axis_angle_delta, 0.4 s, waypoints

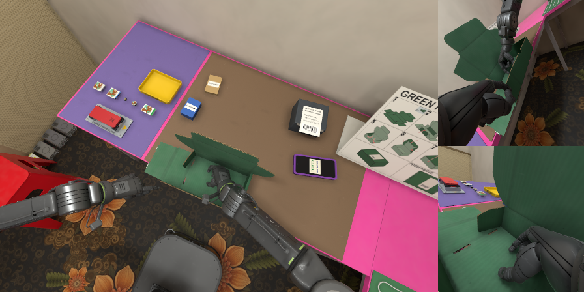R 535 28 818, -16 41 -90, 94 35 -1, 21, tips 12 17 105, 12 63 105, 5 36 62, -9 33 55, -18 33 50. L 396 212 865, 7 -6 -100, -73 68 -9, 0, tips 27 -66 79, 25 -92 101, 4 -34 54, -9 -32 50, -19 -32 46. Base. Camera 430 -39 1556, 30 10 -95, 39 -92 2

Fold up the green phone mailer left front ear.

right position: 0.1 0.0 -0.9; rotation: -0.11 -0.97 -0.23 0.4; gripper: 1.7; thumb: -0.8 0.4 -0.1; index: 0.0 0.0 0.0; middle: 0.0 0.0 -0.1; ring: 0.0 0.0 0.0; little: 0.0 0.0 0.0
left position: 0.4 -0.1 -1.8; rotation: 0.42 0.87 -0.24 0.2; thumb: 0.0 0.0 0.1; index: 0.1 0.0 0.1; middle: 0.0 0.0 0.0; ring: 0.0 0.0 0.0; little: 0.0 0.1 0.1
base: 0.0 0.0 0.1
